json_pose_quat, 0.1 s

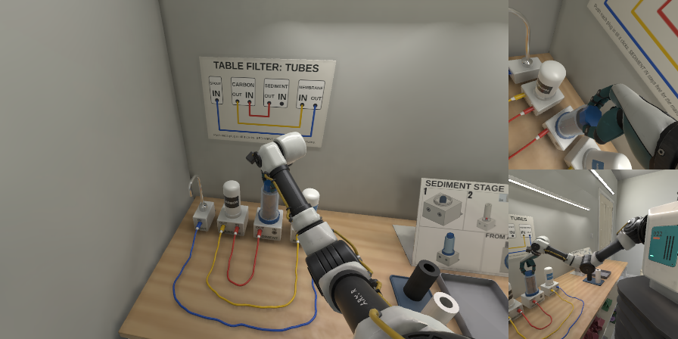R 574 -487 227, -1 0 -100, 94 -35 -1, 35, tips 15 22 124, 25 71 125, 6 73 125, -10 40 60, -21 40 54. Base. Head -36 33. Camera 68 -57 725, 68 -49 -55, -58 -81 0
{"arm": {"position": [0.574, -0.487, 0.227], "rotation": [0.001, -0.822, -0.569, 0.004], "gripper": 0.035, "thumb": [0.015, 0.022, 0.124], "index": [0.025, 0.071, 0.125], "middle": [0.006, 0.073, 0.125], "ring": [-0.010, 0.040, 0.060], "little": [-0.021, 0.040, 0.054]}, "base": [0.000, 0.000, 0.000], "head": [-0.621, 0.575]}

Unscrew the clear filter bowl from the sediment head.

{"arm": {"position": [0.573, -0.489, 0.227], "rotation": [0.002, -0.670, -0.742, 0.000], "gripper": 0.020, "thumb": [0.018, 0.063, 0.106], "index": [0.021, 0.048, 0.118], "middle": [0.005, 0.051, 0.117], "ring": [-0.010, 0.041, 0.057], "little": [-0.021, 0.040, 0.052]}}
